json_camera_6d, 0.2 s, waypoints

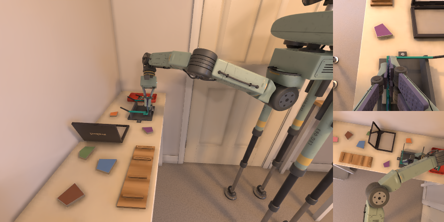R -101 -37 804, -4 99 -11, -100 -4 3, 1. Base. Camera 440, 3 -87 -48
{"arm": {"position": [-0.101, -0.037, 0.804], "rotation": [-0.025, -0.112, -0.993, -0.999, -0.040, 0.029], "gripper": 0.001}, "base": [0.000, 0.000, 0.000]}

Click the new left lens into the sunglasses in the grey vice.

{"arm": {"position": [-0.100, -0.035, 0.804], "rotation": [-0.014, -0.078, -0.997, -0.999, -0.048, 0.018], "gripper": 0.000}, "base": [0.000, 0.000, 0.000]}
